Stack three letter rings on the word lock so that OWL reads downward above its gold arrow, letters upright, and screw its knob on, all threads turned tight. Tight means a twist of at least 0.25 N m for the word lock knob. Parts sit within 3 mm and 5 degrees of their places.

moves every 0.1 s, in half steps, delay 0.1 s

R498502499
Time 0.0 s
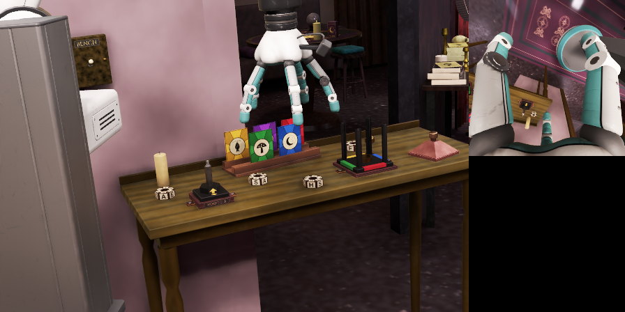C517 R520572553500600500401500516158t500410647i585472647m553573647r447573647l415472647e444446530

B500499501
B500496504
B499491507
B499487511
B499483515
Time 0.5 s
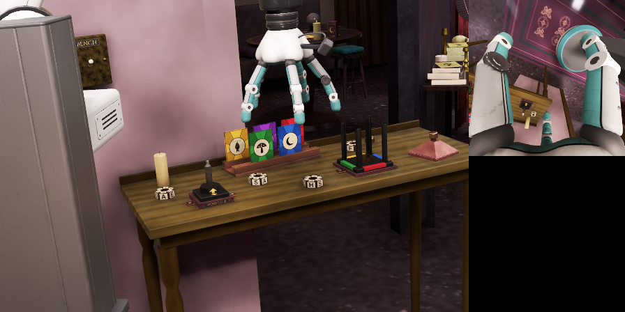C517 R521572554500600500401500515158t500410647i585472647m553573647r447573647l415472647e446446530

B499479519
B498474522
B498470526
B498467529
B498464532
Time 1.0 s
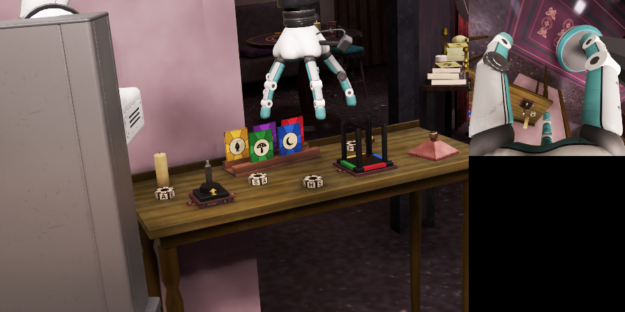C517 R530572560500600500400500507158t500410647i585472647m553573647r447573647l415472647e456446530

B498460536
B499456539
B499453541
B498450543
B498448546
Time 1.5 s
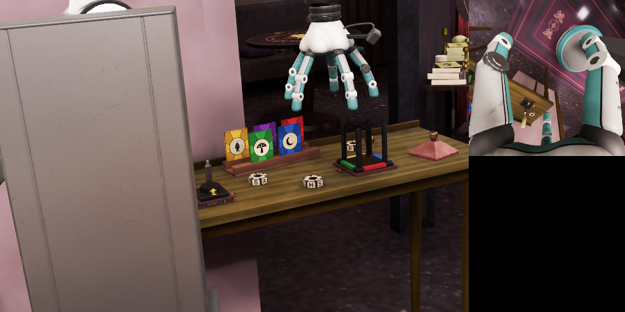C517 R544572573500600500400500493158t500410647i585472647m553573647r447573647l415472647e474446533

B498445549
B498443551
B498441552
B498439553
B498438555
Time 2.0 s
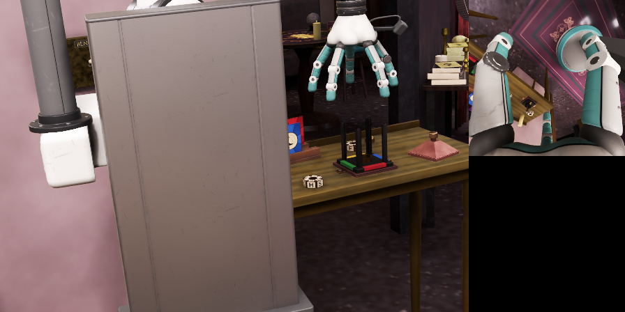C517 R560572592500600500403500474158t500410647i585472647m553573647r447573647l415472647e498446539

B498437556
B498436557
B498435557
B499434558
B499434558
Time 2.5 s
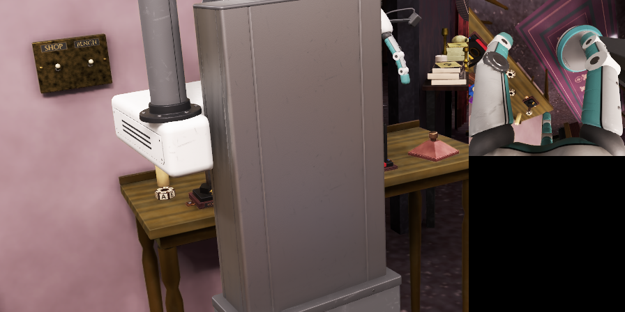C517 R572572617500600500411500454158t500410647i585472647m553573647r447573647l415472647e523446552

B498435558
B498435557
B498436556
B498437555
B498439554
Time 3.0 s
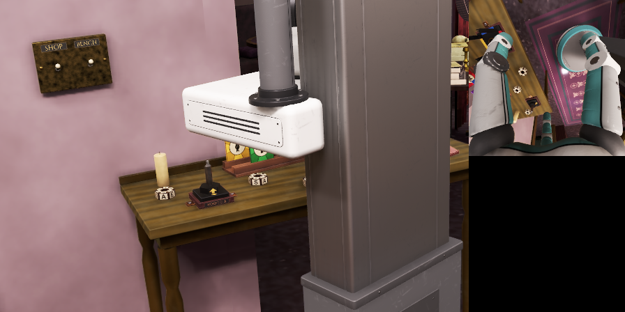C517 R580572645500600500423500436158t500410647i585472647m553573647r447573647l415472647e545446571

B498440553
B498442552
B498444550
B499446547
B498449545
